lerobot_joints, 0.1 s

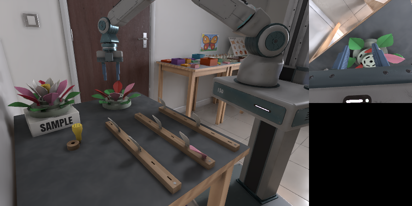R joints 23 54 -21 72 27 62 56, 586 -335 879, 2 12 -99, -96 28 1, 47. Torso joints 513. Base. Camera 700 497 1080, -35 -86 -37, -93 36 2
{"j1.pos": 22.9, "j2.pos": 54.0, "j3.pos": -21.3, "j4.pos": 72.0, "j5.pos": 26.6, "j6.pos": 62.0, "j7.pos": 56.0, "grip.pos": 43, "t1.pos": 513.4, "forward.pos": 0.0, "left.pos": 0.0, "turn_left.pos": 0.0}

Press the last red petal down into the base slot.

{"j1.pos": 22.2, "j2.pos": 52.3, "j3.pos": -21.3, "j4.pos": 72.9, "j5.pos": 25.8, "j6.pos": 62.8, "j7.pos": 55.2, "grip.pos": 43, "t1.pos": 513.5, "forward.pos": 0.0, "left.pos": 0.0, "turn_left.pos": 0.0}
